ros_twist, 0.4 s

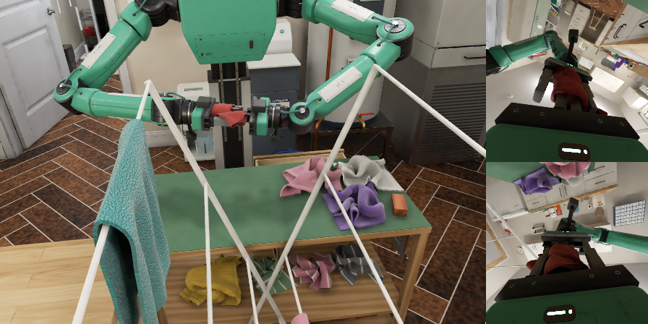R 520 -11 1076, 22 97 -6, -97 22 5, 63. L 516 -49 1084, -21 -98 6, 94 -22 -25, 4. Base. Camera 1498 -81 1531, -85 7 -53, 10 99 -4

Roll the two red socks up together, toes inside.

right_twist: {linear: {x: 0.004, y: 0.006, z: 0.000}, angular: {x: -0.13, y: -0.56, z: 0.04}}
right_gripper: {position: 0.063}
left_twist: {linear: {x: 0.000, y: 0.001, z: -0.001}, angular: {x: 0.14, y: 0.62, z: -0.03}}
left_gripper: {position: 0.000}
cmd_vel: {linear: {x: 0.000, y: 0.000}, angular: {z: 0.000}}
